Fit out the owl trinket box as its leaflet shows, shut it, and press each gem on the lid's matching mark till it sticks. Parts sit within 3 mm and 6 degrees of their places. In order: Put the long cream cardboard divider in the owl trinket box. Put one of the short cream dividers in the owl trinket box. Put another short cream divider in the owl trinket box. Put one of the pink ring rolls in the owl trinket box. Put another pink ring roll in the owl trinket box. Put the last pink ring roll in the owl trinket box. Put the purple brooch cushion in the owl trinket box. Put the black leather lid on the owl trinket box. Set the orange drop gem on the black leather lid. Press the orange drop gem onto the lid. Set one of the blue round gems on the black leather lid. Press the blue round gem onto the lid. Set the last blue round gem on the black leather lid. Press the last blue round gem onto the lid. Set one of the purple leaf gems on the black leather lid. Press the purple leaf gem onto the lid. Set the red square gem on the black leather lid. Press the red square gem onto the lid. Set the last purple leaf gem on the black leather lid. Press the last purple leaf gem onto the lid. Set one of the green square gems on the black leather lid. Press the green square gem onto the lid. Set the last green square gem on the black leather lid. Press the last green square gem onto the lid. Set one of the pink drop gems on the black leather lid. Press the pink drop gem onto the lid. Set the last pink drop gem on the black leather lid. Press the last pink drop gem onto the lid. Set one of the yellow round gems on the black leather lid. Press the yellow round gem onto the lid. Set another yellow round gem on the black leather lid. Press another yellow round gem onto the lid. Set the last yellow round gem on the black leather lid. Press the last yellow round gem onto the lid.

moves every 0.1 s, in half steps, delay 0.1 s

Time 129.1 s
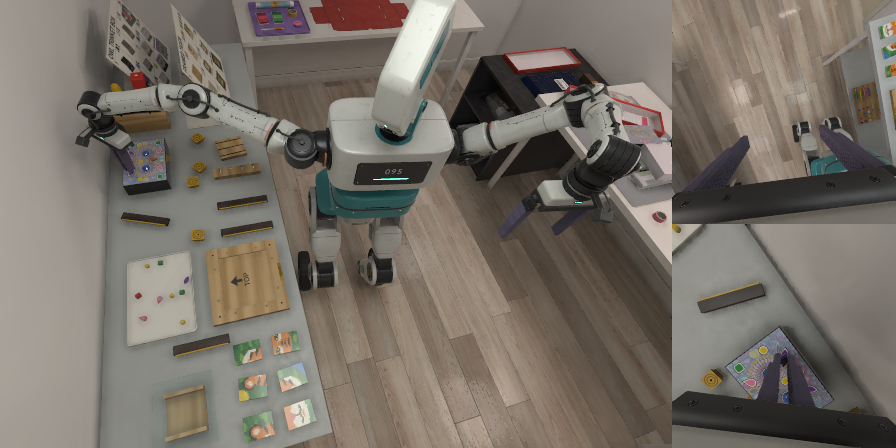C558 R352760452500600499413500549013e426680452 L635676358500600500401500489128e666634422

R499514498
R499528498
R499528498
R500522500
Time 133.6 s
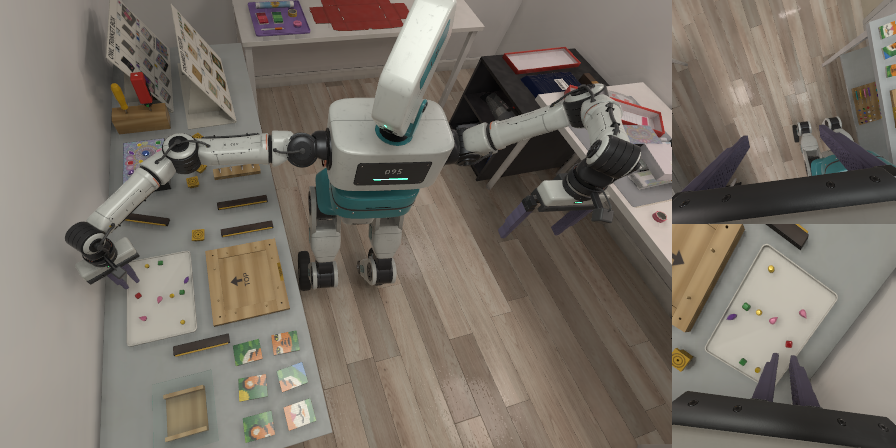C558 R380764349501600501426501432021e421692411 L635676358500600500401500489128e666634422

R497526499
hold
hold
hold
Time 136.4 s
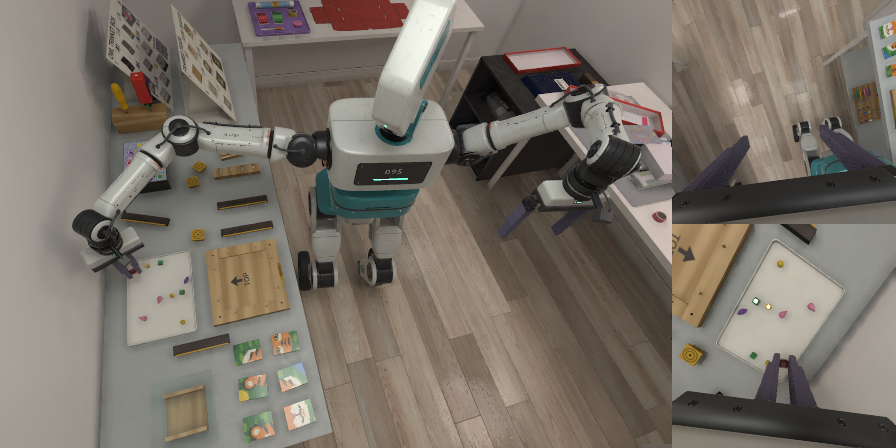C558 R381760361499600500422499438016e421683421 L635676358500600500401500489128e666634422

R456494593501520497500
R449492570500514500500
R452492546500508500500
R462494527500506500500
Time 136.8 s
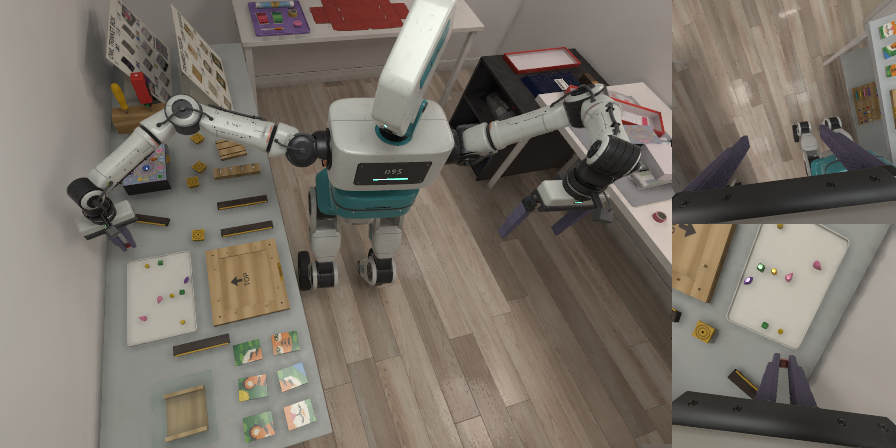C558 R371759379500600500414500448016e422674432 L635676358500600500401500489128e666634422

R480498513
hold
R500500500501500502500
hold
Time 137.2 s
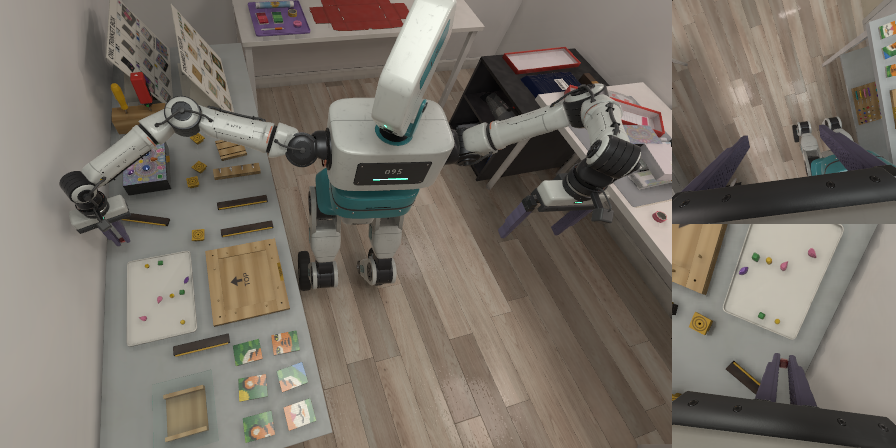C558 R367758381500600500413500450016e422675431 L635676358500600500401500489128e666634422

hold
B499500500
B491500500
B478500500
B464500500
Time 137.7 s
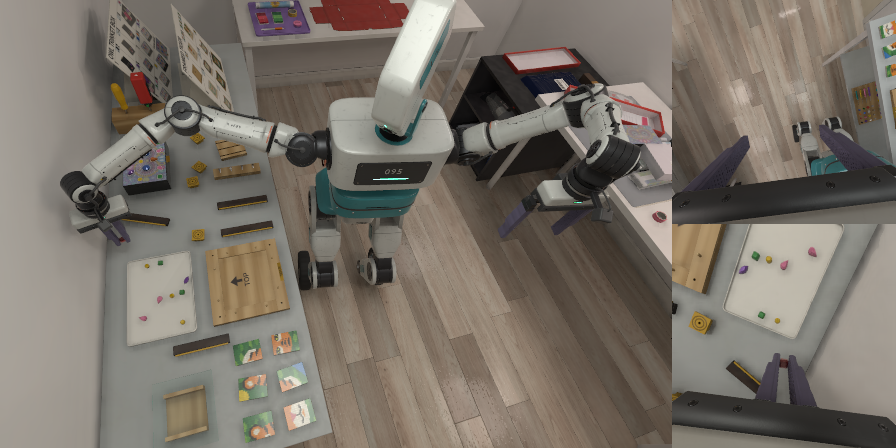C558 R367758382500600500413500450016e422675432 L635677359500600500401500489128e666634423

B452500500
B445500500
B443500500
B445500500
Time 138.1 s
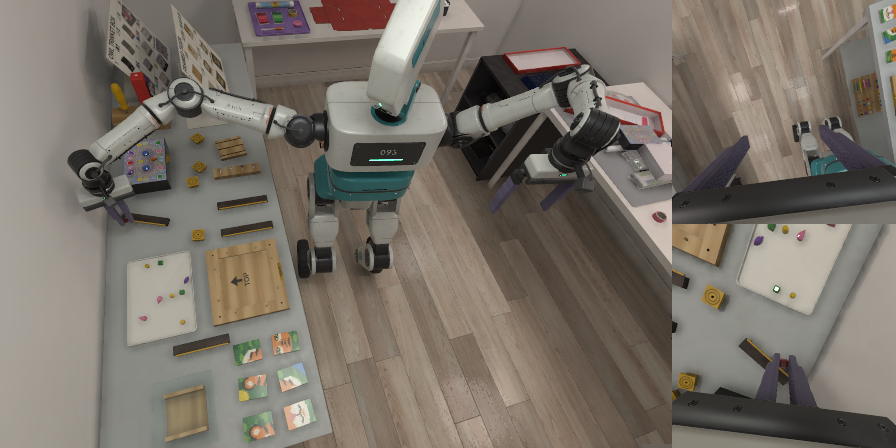C558 R365758402500600500413500450016e420675452 L633676379500600500401500489128e664634443

B452500500
B463500500
B478500500
B492500500
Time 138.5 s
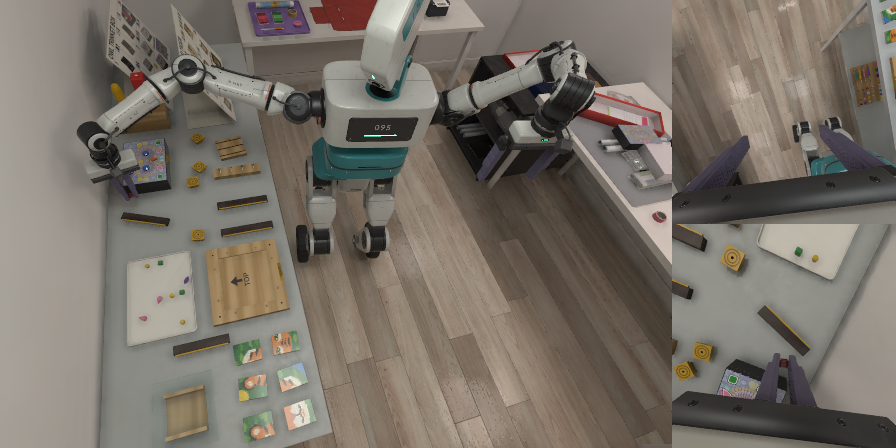C558 R362758424500600499413499450016e417675473 L630676401500600500401500489128e661634464

hold
hold
hold
hold
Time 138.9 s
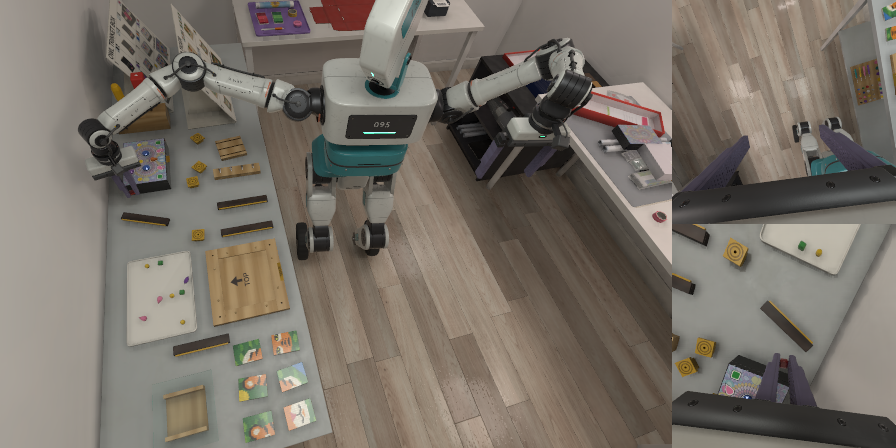C558 R362758425500600500413500450016e417675475 L630676402500600500401500489128e661634466

hold
hold
R494500519500504500500
R487500539500508500500
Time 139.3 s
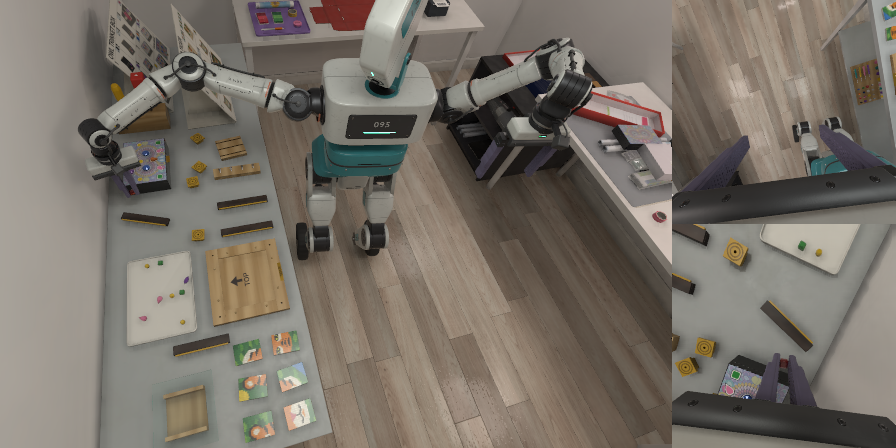C558 R362758426500600500413500450016e417675475 L630676402500600500401500489128e661634466

R480498560500512500500
R473498578500516500500
R466500590500520500500
R462502595500520500500
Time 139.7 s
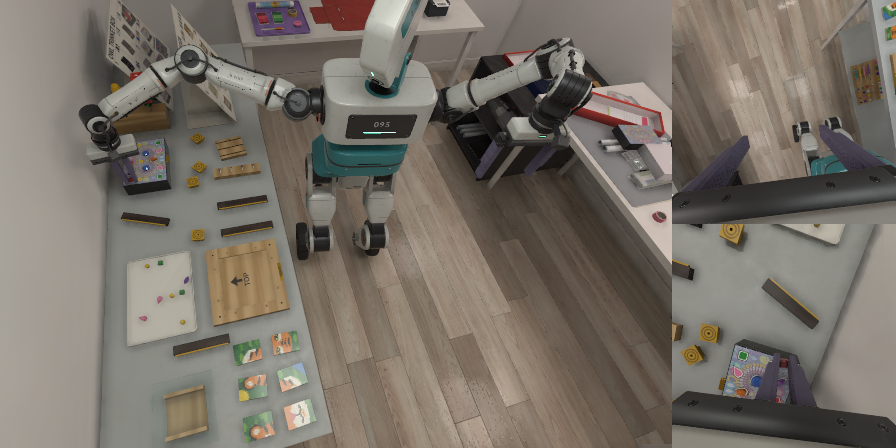C558 R357758440500600500408499460016e418673480 L630676402500600500401500489128e661634466

R464504587502518499500
R469506573502514499500
R474506554503510501500
R481504537501506502500
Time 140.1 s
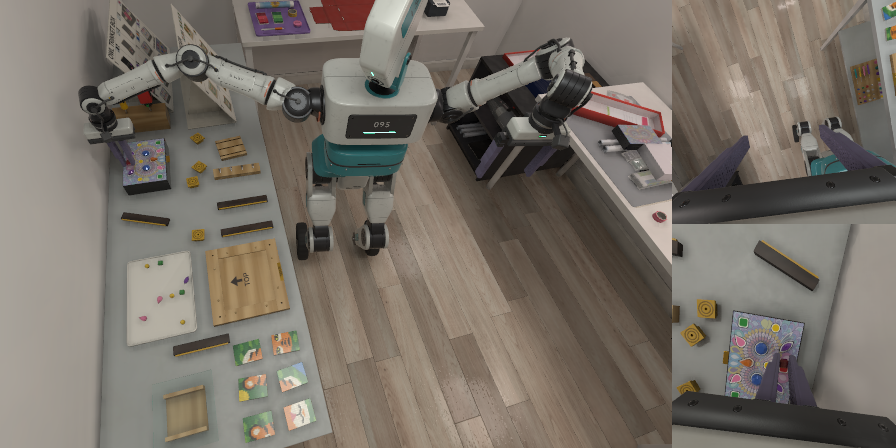C558 R350759458500600500404500472016e418674484 L630676402500600500401500489128e661634466

R491502518
R497502506500502500500
hold
hold
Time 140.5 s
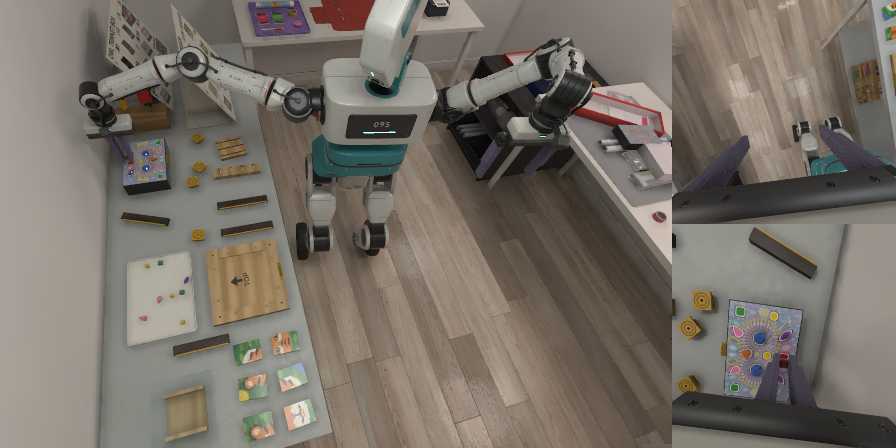C558 R348760462500600500403500474016e418676484 L630676402500600500401500489128e661634466

hold
hold
R501512497
R501524497
R499526498
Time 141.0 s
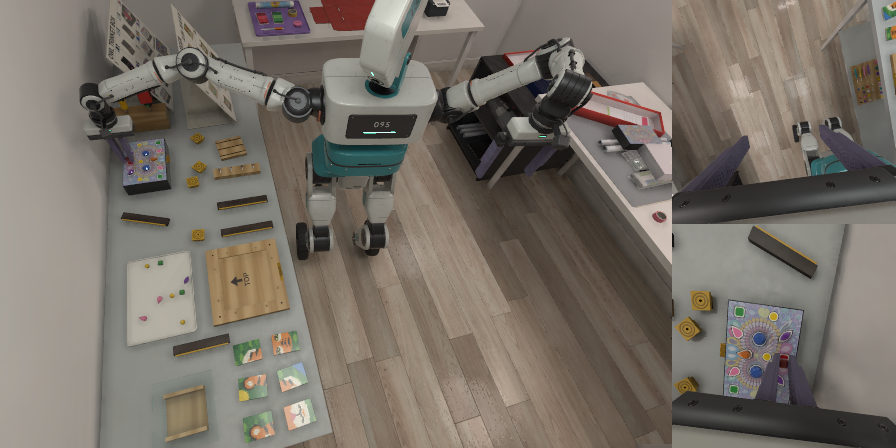C558 R348761461500600500403500474016e418676484 L630676402500600500401500489128e661634466

R498522501
R500512500
hold
hold
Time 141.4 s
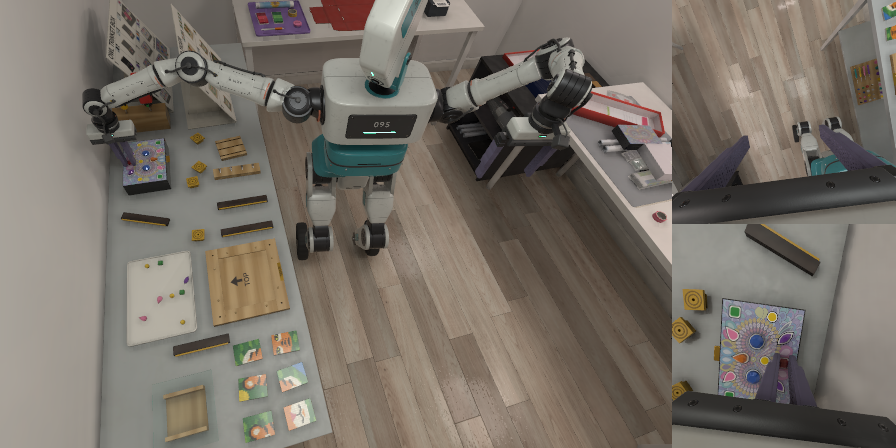C558 R348765461500600500403500474016e417679483 L630676402500600500401500489128e661634466

R500500500500498500514
R500500500500498500508
hold
hold
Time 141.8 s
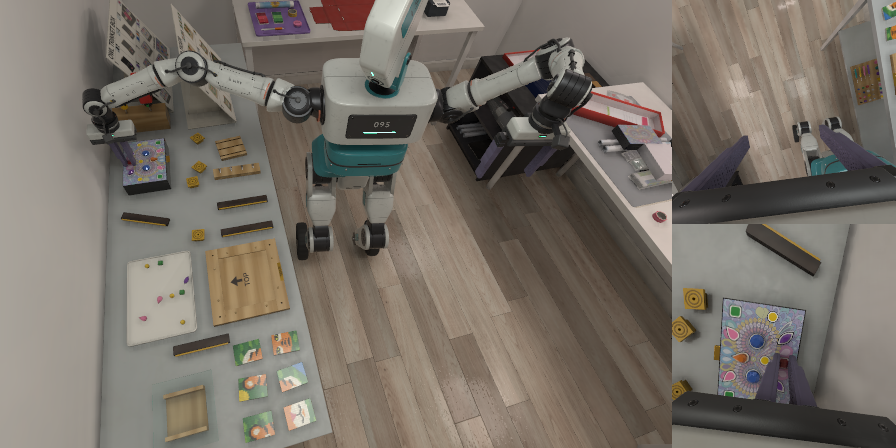C558 R348765461500600500404500473016e417678483 L630676402500600500401500489128e661634466

hold
hold
R500498500
R500488500
R501480502
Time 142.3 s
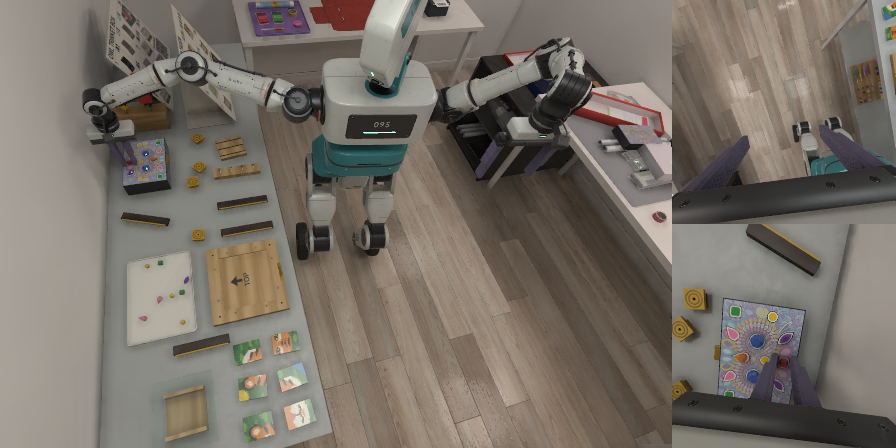C558 R348765461500600500404500473024e417678483 L630676402500600500401500489128e661634466

R507484505
R514492509
R516498509
R515502510
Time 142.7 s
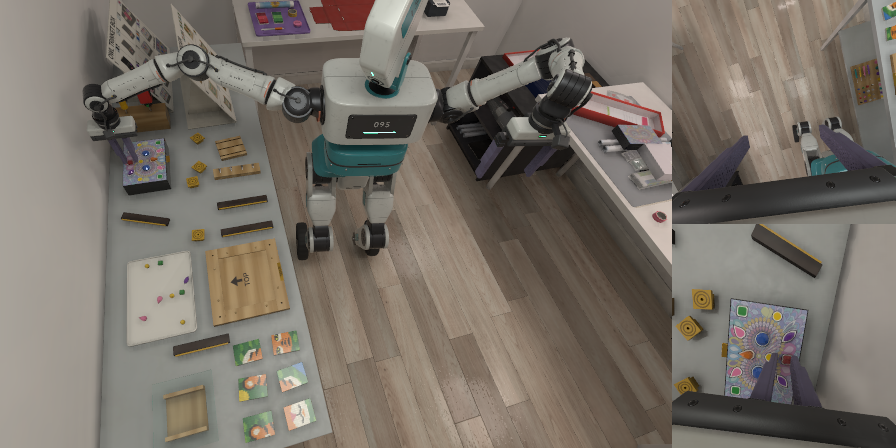C558 R350762463500600500404500473024e418675485 L630676402500600500401500489128e661634466

R511506508
R504508503
R500512500
R500514500
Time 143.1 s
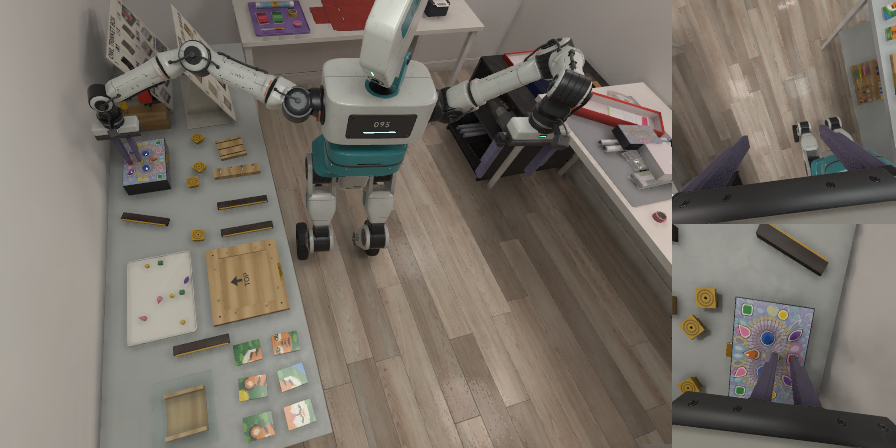C558 R351763464500600500404500473024e419674488 L630676402500600500401500489128e661634466

R500512500e499510503
hold
hold
hold
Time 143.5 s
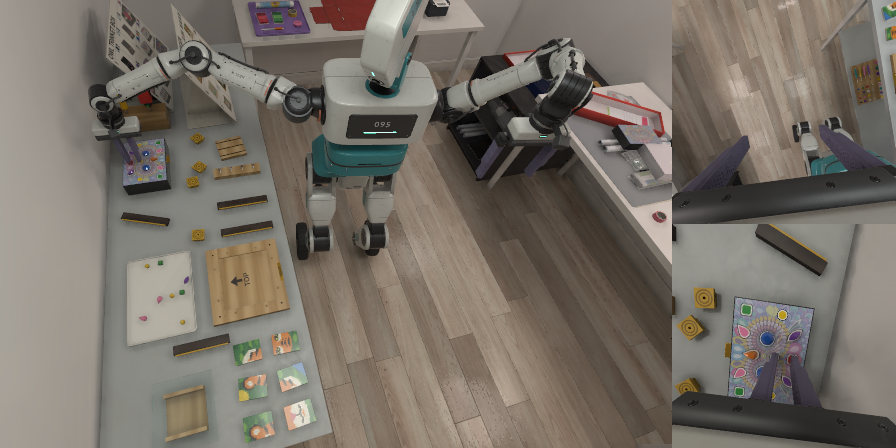C558 R351763464499600499404499473023e419675489 L631676402500600500401500489128e661634466

R500482500
R505458493502502499500
R526460459500508500500
R549478422498512501500
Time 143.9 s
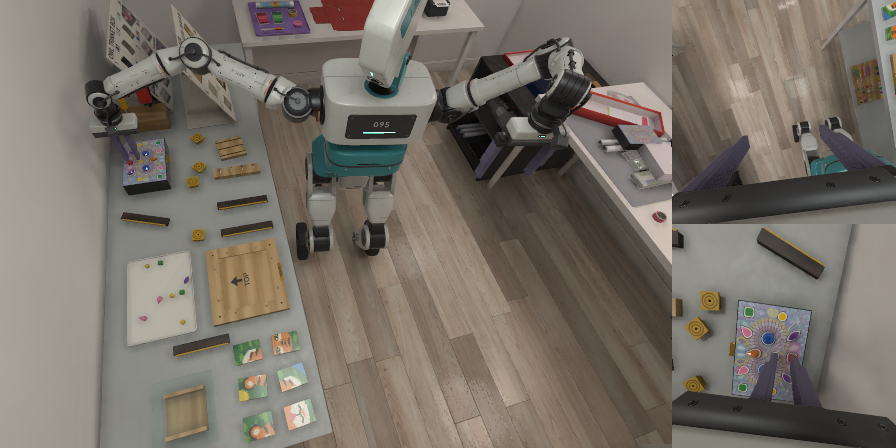C558 R352758462499600500403499475024e420672489 L630676402500600500401500489128e661634466

R562496399500514500500
R565504396500516500500
R568506394499516498500e498490474
R568506394499518498500
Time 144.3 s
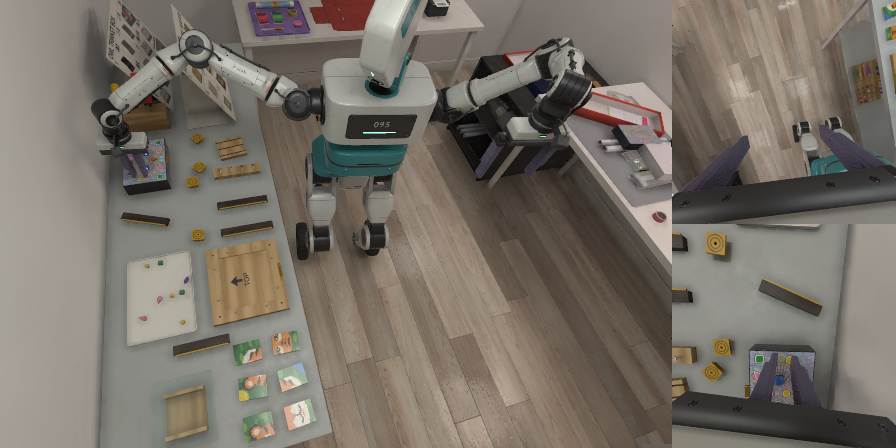C558 R366757440499600500401499486024e422665486 L630676402500600500401500489128e661634466

R567506395499518498500
R567506395499516498500
R567506395499516498500
R567506395499518498500
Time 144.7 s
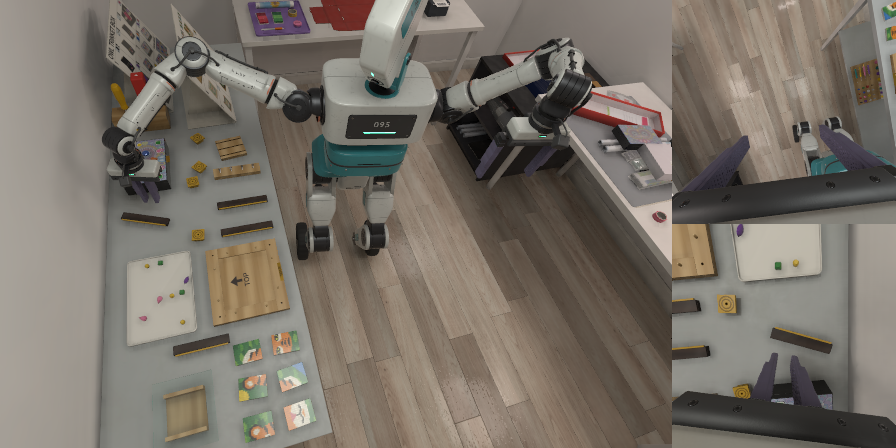C558 R381758417500600500400500498024e420665478 L630676402500600500401500489128e661634466

R567506395498518501500e484544452
R567506395498516501500e484558448
R566506393497516499500
R565508396499518498500
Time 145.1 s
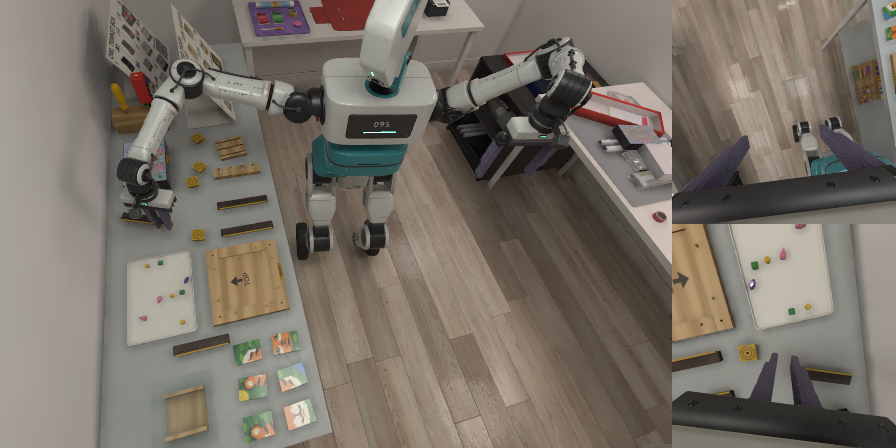C558 R396759394499600500401499511024e417674466 L630676402500600500401500489128e661634466

R563508397500516500500
R559508398500516500500
R555516408498516501500
R547528423498512501500
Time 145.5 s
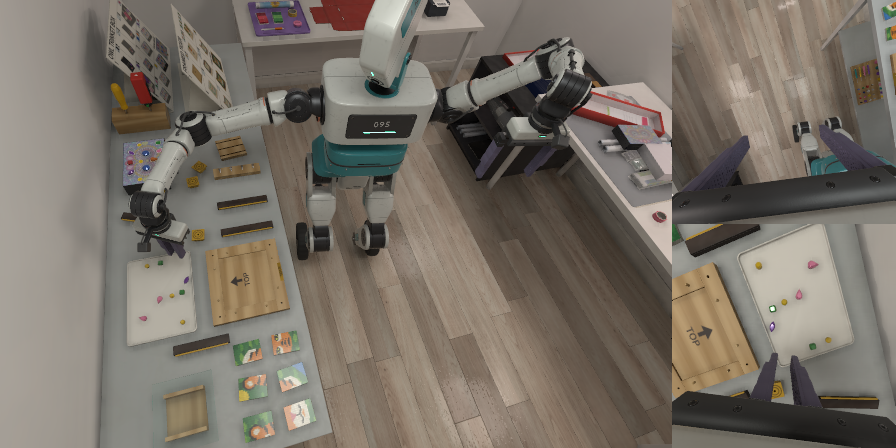C558 R409761372501600500403501524024e419703448 L630676402500600500401500489128e661634466

R529538456
R511540483
R501526497498500501500
R500510500
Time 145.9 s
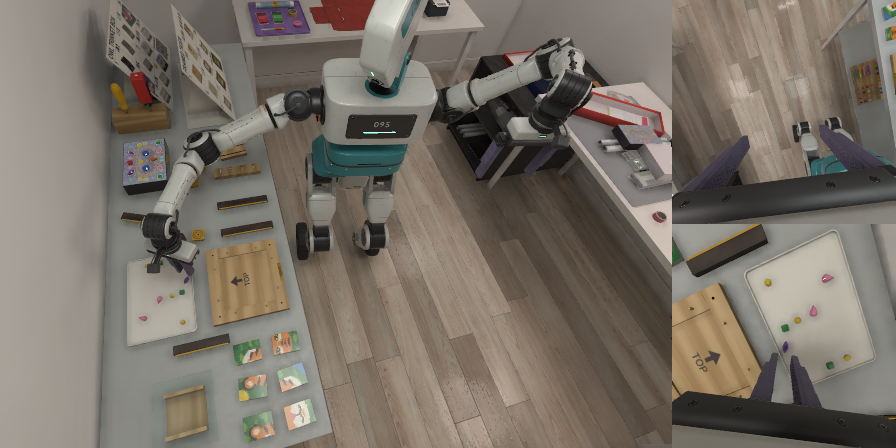C558 R415769364500600501404500528024e425712437 L630676402500600500401500489128e661634466

hold
hold
R495516487500500500497
R491532478
